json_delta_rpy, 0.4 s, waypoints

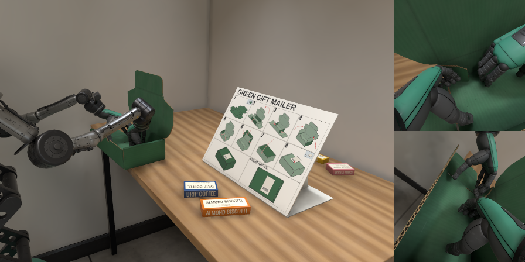R 558 -63 797, 10 0 -99, 5 100 1, 78, tips 15 1 125, 21 93 126, 4 94 125, -13 95 121, -28 96 106. L 539 60 816, 4 -41 -91, -100 -8 -1, 80, tips 15 0 125, 21 -94 126, 4 -94 125, -13 -95 122, -27 -94 107. Base. Camera 159 -1134 1265, 50 80 -32, 85 -53 1

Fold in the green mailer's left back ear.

{"right": {"position": {"x": -0.9, "y": -1.4, "z": -12.6}, "rotation": {"roll": -0.6, "pitch": 0.5, "yaw": 0.0}, "grip": 0.78, "thumb": {"thumb_x": 1.3, "thumb_y": 2.2, "thumb_z": -0.2}, "index": {"index_x": 0.3, "index_y": 0.5, "index_z": -0.6}, "middle": {"middle_x": 0.1, "middle_y": -0.1, "middle_z": 0.0}, "ring": {"ring_x": 0.0, "ring_y": -0.4, "ring_z": 0.3}, "little": {"little_x": 0.1, "little_y": 0.8, "little_z": -0.4}}, "left": {"position": {"x": 0.1, "y": 33.9, "z": -1.8}, "rotation": {"roll": -0.1, "pitch": 0.1, "yaw": -0.1}, "grip": 0.84, "thumb": {"thumb_x": 0.0, "thumb_y": 0.0, "thumb_z": 0.7}, "index": {"index_x": 0.6, "index_y": -0.3, "index_z": -0.2}, "middle": {"middle_x": -0.1, "middle_y": 0.1, "middle_z": 0.3}, "ring": {"ring_x": 0.0, "ring_y": -0.3, "ring_z": 0.2}, "little": {"little_x": -0.1, "little_y": -1.5, "little_z": -0.7}}}
